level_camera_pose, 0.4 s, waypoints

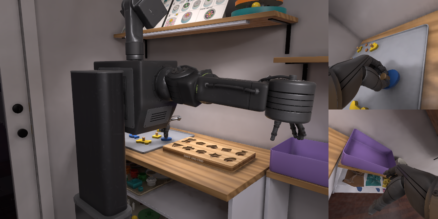R 427 262 883, 0 100 0, 97 0 24, 81, tips 13 -10 103, 18 89 104, 3 90 105, -11 90 102, -24 88 86. L 9 446 1552, 0 100 0, 13 0 -99, 9, tips 12 -28 104, 20 -50 105, 5 -50 105, -8 -34 54, -18 -33 48. Base. Camera 480, 0 18 98, 100 1 0
R607566471500600500597500524081t500500500i500500500m500500500r500500500l500500500 L502612638500600500513500401009t500500500i500500500m500500500r500500500l500500500 B500500500

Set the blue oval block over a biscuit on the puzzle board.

L511598634500600500494500400000t501490497i499506498m500504498r500500497l501500497
